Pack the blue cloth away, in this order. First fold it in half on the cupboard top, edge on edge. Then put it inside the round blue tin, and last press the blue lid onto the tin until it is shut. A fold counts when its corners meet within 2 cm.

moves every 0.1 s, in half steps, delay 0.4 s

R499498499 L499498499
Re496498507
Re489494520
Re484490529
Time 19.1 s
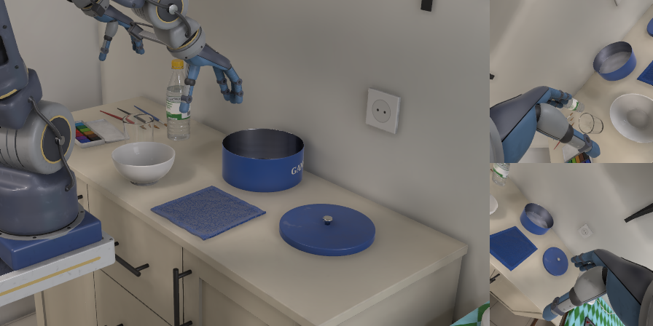C523 R487604558500600500574500567080t513490603i518589604m503590605r489590602e410524495 L431612664500600500426500433081t513510603i518411604m503411605r489410602e378519590

Re485490530
Re485492530
Re485492530
Re488494530
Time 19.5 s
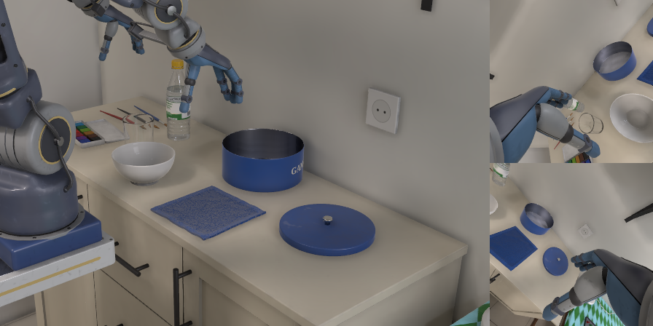C523 R487604558500600500575500567080t513490603i518589604m503590605r489590602e409524497 L431612664500600500426500433081t513510603i518411604m503411605r489410602e378519590

Re488494530
Re488494530
Re490494529
Re490496529
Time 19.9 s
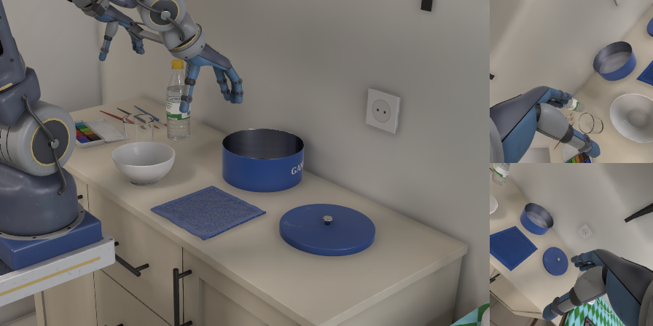C523 R487604558500600500575500567080t513490603i518589604m503590605r489590602e405522505 L431612664500600500426500433081t513510603i518411604m503411605r489410602e378519590

Re491496530
R500508506501498501500t500509501i500491501m500491500r500491500e507494528 L505506494t500491501i500509501m500509500r500510500
R509530525506494505500t500512501i500488501m500488500r500488500e543490524 L523524481496504504500t500489501i500512501m500512500r500512500
R517552543509492508500t500513501i500487501m500488500r500488500 L543542469493506507500t500487501i500513501m500512500r500512500
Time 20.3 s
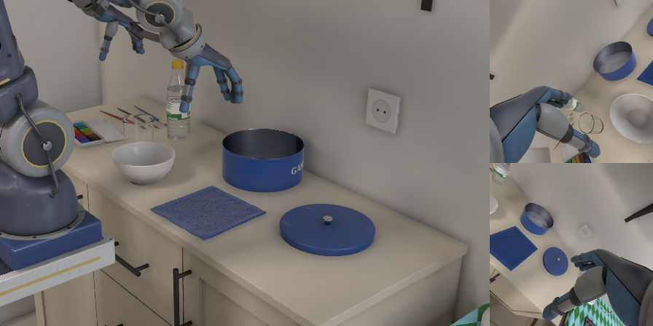C523 R487604558500600500575500567080t513490603i518589604m503590605r489590602e402521511 L431612664500600500426500433081t513510603i518411604m503411605r489410602e378519590

R520564555510490510500t500512500i500489500m500488500r500489500 L554550463493508507500t500488500i500511500m500512500r500512500
R519568559510488510500t500512500i500489500m500488500r500488500 L557556460493508507500t500488500i500511500m500512500r500512500
R523570563507486507500t500512500i500490500m500488500r500488500 L559560457492510509500t500489500i500510500m500512500r500512500
R525572564506486503500t500505500i500499500m500499500r500494500 L561562455492510509500t500495500i500501500m500501500r500505500
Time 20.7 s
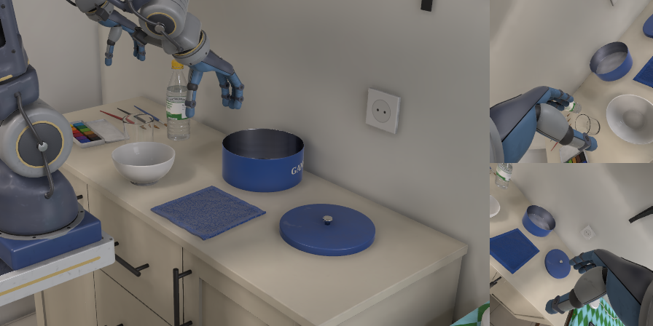C523 R489610564496600503572500569064t513501605i518577606m503579605r490579602e411519517 L436617660497600497424496435065t513500605i518423606m503421605r489421602e381520593

R525574567504488501500t501517497i500492499m500495499r500496500 L562562454493510507500t501483497i500508499m500504499r500504500
R525574567501488499500t500503499i500495499m500498499 L562562454494510503500t500497500i500503500m500503500
R522576567500486497500t501515497i500487498m500492499 L562562454496510502500t501490498i500510498m500506499
R522576567498486496500t500494501i500501500m500498500 L561562455497508500500t499505501i500499500m500502500
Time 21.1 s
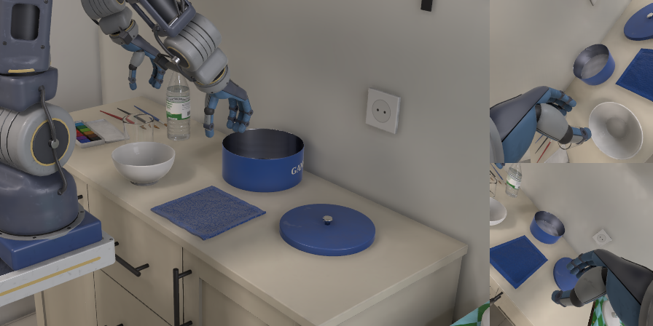C523 R494626577490599508565501576040t513513605i518566606m503566605r490566602e431520538 L449631652490599492420487441041t513487605i518434606m503434605r490434602e392523600

R522576564497484494500m500500501 L562566460500510497500i500498500
R521578563496484493500 L558572467501510496500
R519582562494490495500 L554576477505506494500
R518582557494496495500 L553578484507504493500t500501500
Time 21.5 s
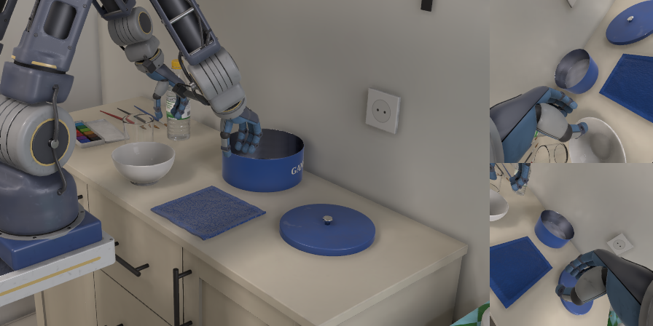C523 R499642592490599506557501582023t513524603i518557604m503562604r490564602e446529560 L463644642487599489417484447027t513479604i518441605m503437605r490436602e405530607

R514582549496500493500e516576583 L548576493507502493500
R511578543496500493500e507576578 L540572501507500490500
R510568536494500495500 L531564505507500490500
R509552528494502495500 L523552505507500493500
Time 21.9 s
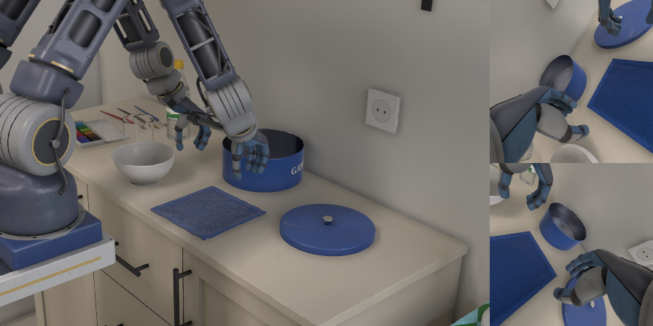C523 R504660605494600501550502586035t513515604i518563605m503563605r490564602e455544578 L475661637490599493413488451035t512484605i518437605m503437605r490436602e417541618

R503528514 L513528501
hold
hold
hold
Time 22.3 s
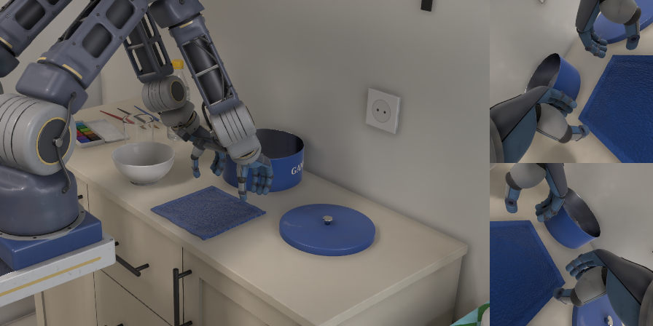C523 R506674613497600497550504586035t513515604i518563605m503563605r490564602e456555589 L482674637496600497413495451035t512484605i518437605m503437605r490436602e423552627

hold
hold
L499496499
R500496497
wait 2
R499500499 L499500499
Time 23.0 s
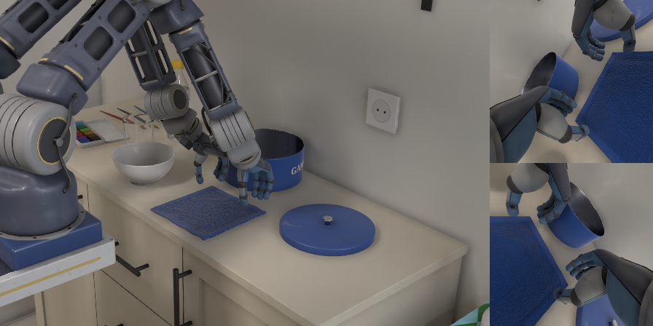C523 R507676614498600497551504586035t513515604i518563605m503563605r490564602e456559592 L484677638497600498413496451035t512484605i518437605m503437605r490436602e425556629

R499516499 L499516499
R499534499499500501500 L500534497499500501500
R500538500 L501538499
R500530500 L501528499e509528517
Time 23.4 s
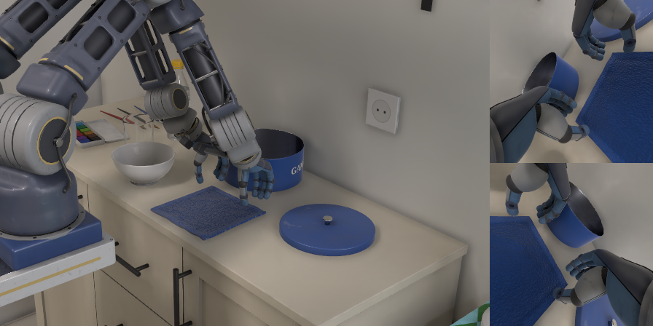C523 R507676614498600497551504586035t513515604i518563605m503563605r490564602e456559592 L483676638497600498413496451035t512484605i518437605m503437605r490436602e425556629

R499514499 L499514499e503516511
R497506497 Le502508504
R497506497497500500500 L497506497499500501500
Ri500502501 Lm500498501
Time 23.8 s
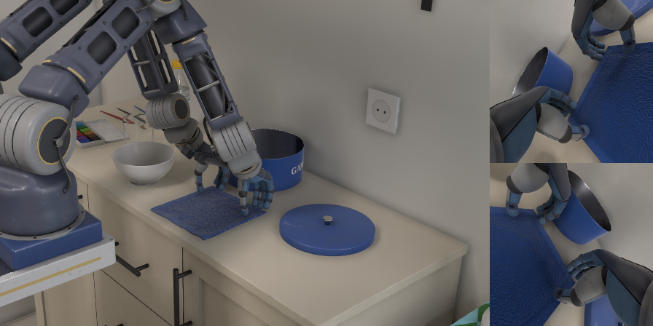C523 R507683614498600496551504586034t513515604i518562605m503562605r490564602e458565595 L484683637496600498413495451034t512485605i518438605m503438605r490436602e428562632

Li500498501
R496506496t499500500m500502501 Lt501500500
R491504492i500503501 L491504492m500497502
R485502486 L485502486i501497501
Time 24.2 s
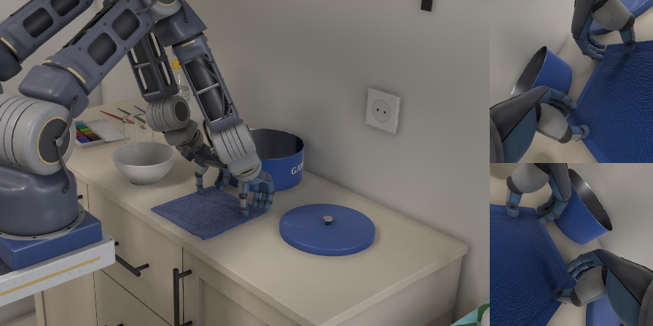C523 R507683614498600496551504586034t513515604i518562605m503562605r490564602e458565596 L484683637496600498413496451034t512485605i517438605m503438604r490436602e427562632

R482502484 L481502482
R481502482 L481504482
R487498488t501500500 L485500489
R493492493 L491494495i500501500m500501500
R499482499i501499500m500499500 L499482499
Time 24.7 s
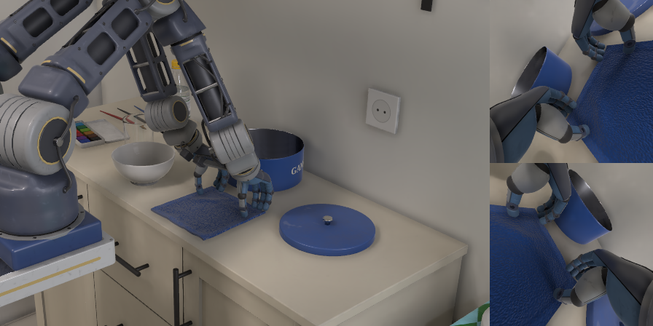C523 R506683613498600496551504586037t512515604i517565606m503564605r490564602e457565596 L483683636497600498413496451037t513485605i518435606m503435606r490436602e427561632

R503470503 L503470503m500502499
R509468508499500501500i500499499 L509468508499500501500i500501499
R513474512497500503500e509478478 L512474514499500504500
R510486510e511486485 L509484508
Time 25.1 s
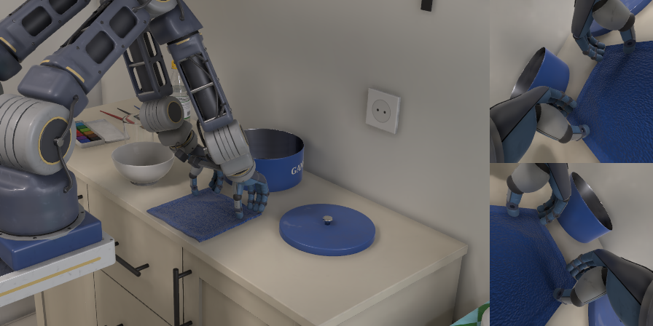C523 R504682611498600496551505586037t513515604i518565606m503564606r490564602e456563595 L481682634496600498413495451037t513485604i518435606m504435606r490436602e426560631

R503494503
R497498500
hold
hold
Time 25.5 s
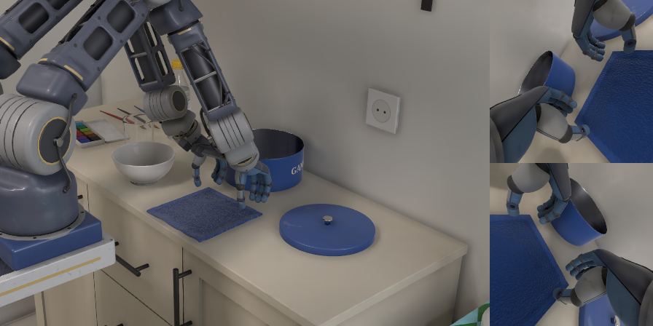C523 R506677613497600494551507586036t513515604i518564605m503564606r490564602e457558591 L483677637494600497413493451035t513485604i518437605m504437605r490436602e426555627

hold
hold
R497500500
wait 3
R499518499 L500518500
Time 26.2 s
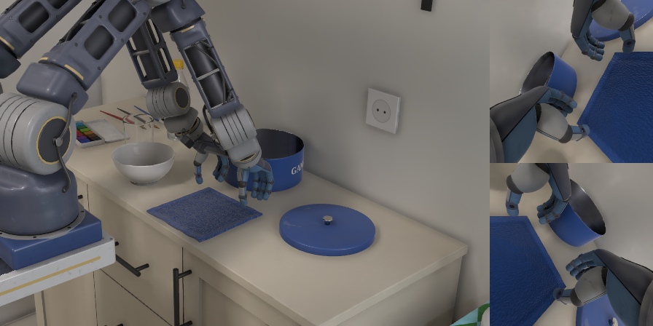C523 R506676613496600494551507586036t513515604i518564605m503564606r490564602e457558591 L483676637494600497413493451035t513485604i518437605m504437605r490436602e426555627

R500536500 L501536501
R500538500 L501538501
R500528500 L501528499
R500514500 L499514499
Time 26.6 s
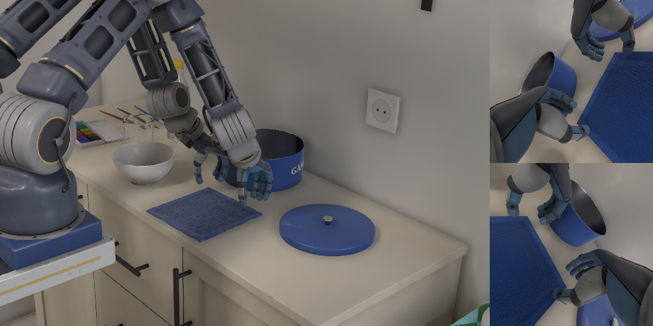C523 R506678613496600494551507586036t513515604i518564605m503564606r490564602e457559592 L483678637494600497413493451035t513485604i518437605m504437605r490436602e427556628

L499506499t499500500
Ri500501501 Li500499501
Rt500501500
Rt500505500i500497501m500496501r500495500 Lt500495500i500503501m500504501r500505500
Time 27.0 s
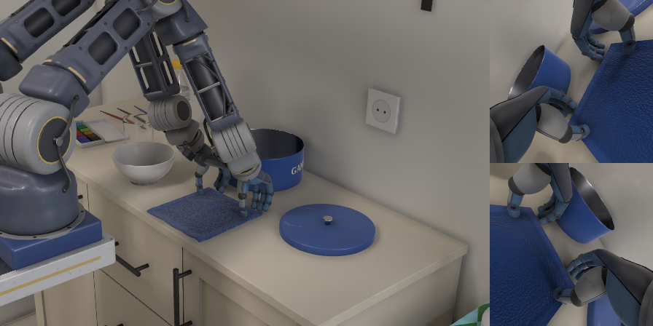C523 R507684614497600495551506586034t513515604i518562605m503562605r490564602e458565595 L484684637494600497413494451035t513485604i518437605m503437605r490436602e429562631

Ri500496500 L494504497i500504500
R498504496i500496500m500495500r500495500 Lt500495500i500504500m500505500r500505500
Rt500504500i500495500m500495500r500495500 Lt500495500i500505500m500506500r500505500
Rt500504500m500495500r500495500 Lt500495500i500505500m500505500r500505500
Rt500504500i500495500m500495500r500494500 Lt500495500i500506500m500505500r500505500
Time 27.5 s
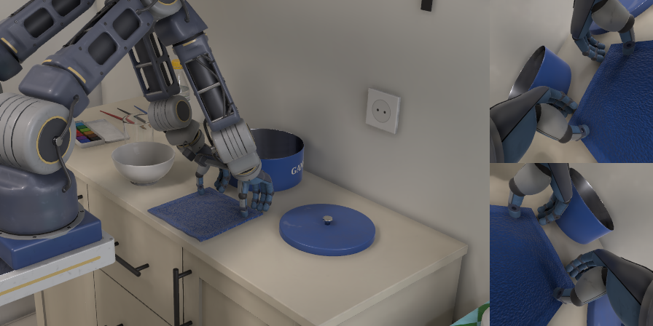C523 R507683614497600495551506586030t513518604i518560605m503560605r490561602e458565595 L484684637495600497413494451030t513482605i518439605m504440606r490440602e429562631

Rt500504500i500494500m500495500r500494500 Lt500495500i500506500m500506500r500505500
Rt500505500i500493500m500495500r500494500 L494504497t500495500i500506500m500506500r500505500
Rm500495500r500494500 Lt500495500i500507500m500506500r500505500
Rt500505500i500492499m500494500r500494500 Lt500495500i500508500m500506500r500505500
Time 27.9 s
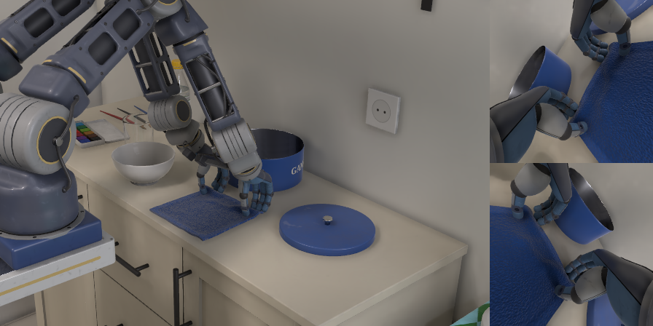C523 R507683614497600495551506586022t513521605i518559606m503554605r490555602e458565595 L484683637495600497413494451021t513477605i518442606m504446606r490445602e429562631

Rt500505500i500492499m500494500r500494500 Lt500494499i500508499m500506499r500506500
R496504496t500505500i500492500m500494500r500494500 L494502497t500494500i500509499m500506500r500506500
R496502496t500506500i500494500m500494500r500494500 Lt500494499i500508499m500506499r500506500
Rt500506499i500493499m500493499r500494499 Lt500494500i500507499m500507499r500506500
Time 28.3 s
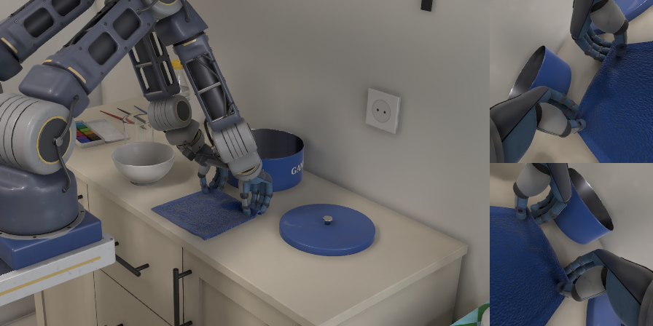C523 R507683614497600495551506586012t513526605i518554606m503548606r490547603e458565595 L484683637495600497413494451010t513473605i518448606m504453606r490451602e428562631

Rt500507500i500492499 Lt500498499i499508498r500505500
R498502496t500503499 Lt500496499m500503498
Ri499494499m500497499r500499500 Lt502481493i498512496m501507496
Rt501512496m501495497 Lt504467485i498518492m501511494
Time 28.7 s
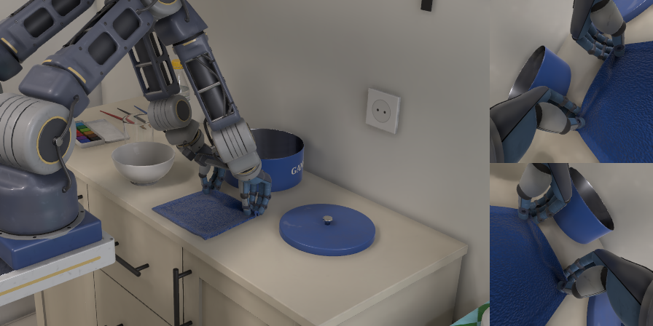C523 R507683614497600495551506586003t513528605i518546606m503543607r489540603e458565595 L484683637494600497413493451003t513471605i518454606m503457607r489458603e429561630

Rt502527490i498487494m501491495 Lt506459477i498524488m502514492
R498502496t505539481i498481490m502487493
Rt506542476i497479488m502486492
Rt506542476i496478488m503485492 Lm501515492
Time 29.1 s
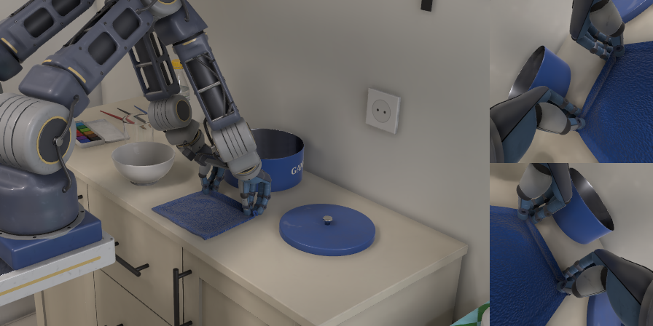C523 R507683614496600494551507586002t513528605i518543606m503542607r489538602e458565595 L484683637494600497413493451001t513471605i517457606m504457607r489462603e429561630

Lt506460477i498524487
hold
R497486494 L493486496
R493466490500498500500 L488464492500498500500m501515491e483470489
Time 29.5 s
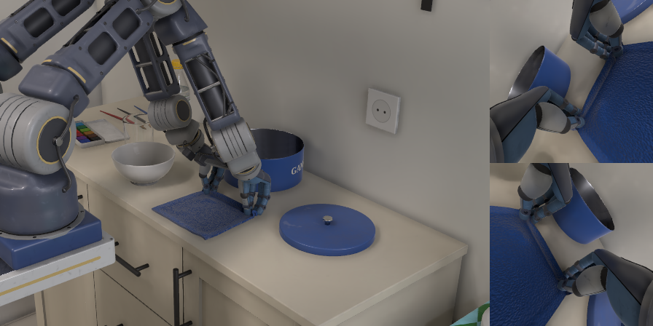C523 R507683614496600494551507586000t513530605i518544606m502542607r489538602e458564595 L484683637494600497413493451000t513470605i517457606m503458607r489462603e429561630

R485450484 L484450485
R477448475 L477448478
R468454467 L468454470
R462466462 L461466463
R459482459e484474485 L456482459
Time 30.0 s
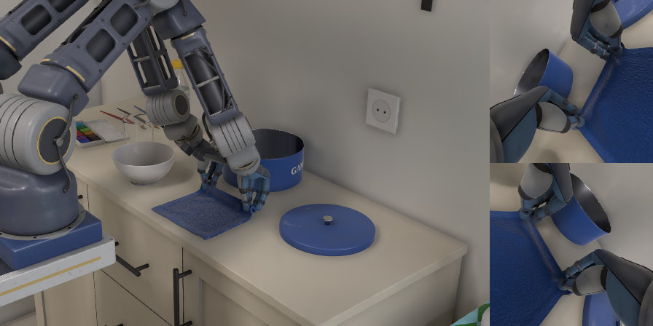C523 R505678612496600494550507586000t513531605i519544606m502542607r489538602e456559592 L482677635494600497413493450000t513469605i518456606m503457607r489462603e426556628

R459498456e490488493 L456498456
R459514459e495506509 L459514459
R462528462 L461528463
R469536468 L468536470
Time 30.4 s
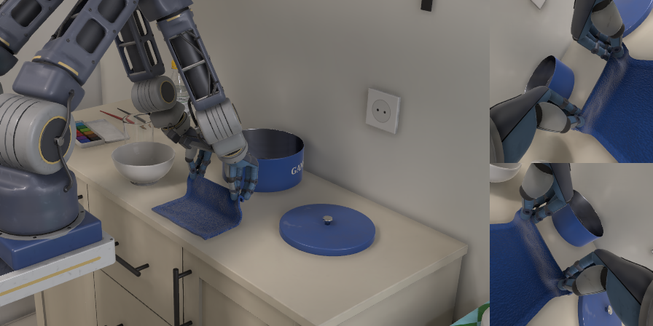C523 R498671606497600494550506586000t513531605i519544606m502542607r489538602e452552589 L476670629494600497413493450000t513469605i518456606m503457607r489462603e422549624

R478538477 L477538478
R487526485 L485526486
hold
L499500499
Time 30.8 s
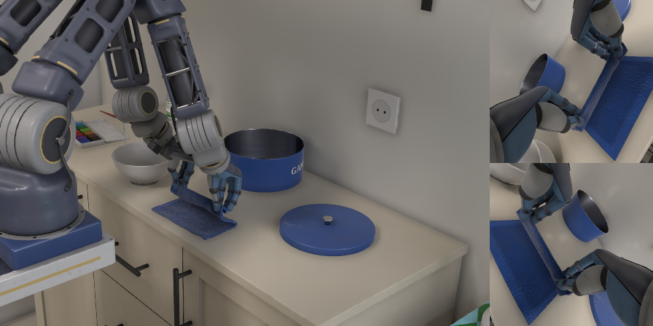C523 R490676597497600494550507586000t513531605i519544606m502542607r489538602e450554592 L467676620494600497413493450000t513469605i518456606m503457607r489462603e422551626

R499500499
hold
R499498499t504534482i497482491m502490493r500504501 Lt504468483i498518491m501510494r499496500
Rt501512494i499499498m501507499r498515502 L497496500t501491495i500498499m500492499r499488501
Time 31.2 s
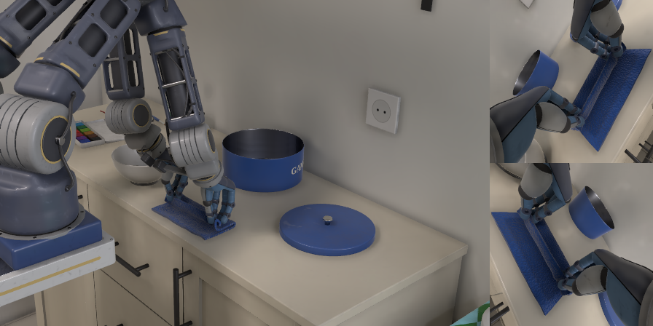C523 R488679595497600494550507586000t513531605i519544606m502542607r489538602e451558594 L465679618494600497413493450000t513469605i518456606m503457607r489462603e424554628

R499496499t500490499i499515500m501514498r499521501 Lt500514500i500483501m500483499r499473501
R499494499t500483499i499518499m501517499r500518500 L499496499t499521500i499480500m500477499
Rt500479500i499519498m501515498r501510499 L499494499t499525500i499480498m501481498r501486499
R499494499t500488500i499510499m500511500r501508499 Lt500513500m500489499r501492498
